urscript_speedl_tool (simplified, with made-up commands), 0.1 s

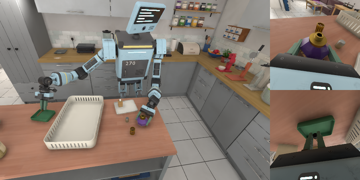R -657 686 694, -7 86 -50, 99 1 -11, 14. L 95 718 632, -49 37 -79, -85 0 53, 80. Base. Camera 744, 3 57 82, 100 -6 0

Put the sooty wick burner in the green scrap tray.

right: speedl(in_tool([0.016, 0.016, 0.008, 0.00, 0.00, 0.00]), a=5)
right: rq_move(229)
left: speedl(in_tool([0.000, 0.000, 0.000, 0.00, 0.00, 0.00]), a=5)
left: rq_move(92)
set_base([0.000, 0.000, 0.00])
